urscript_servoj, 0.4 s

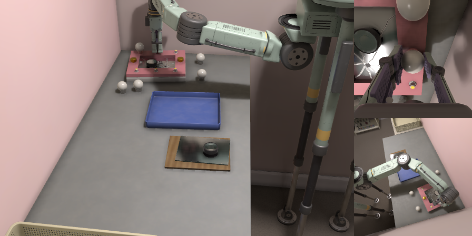R joints -8 101 91 73 -101 -93 -72, 764 -293 69, 0 0 -100, 13 -99 0, 36. Torso joints 580. Base. Camera 432 1373 860, 12 -81 -57, -99 -14 -2
servoj([-0.1480, 1.7713, 1.5798, 1.2758, -1.7651, -1.6198, -1.2625])
rq_move(179)
set_torso([0.580])
set_base([0.000, 0.000, 0.0000])

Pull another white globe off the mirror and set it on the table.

servoj([-0.1468, 1.7872, 1.5746, 1.2685, -1.7785, -1.6300, -1.2582])
rq_move(200)
set_base([0.000, 0.000, 0.0002])
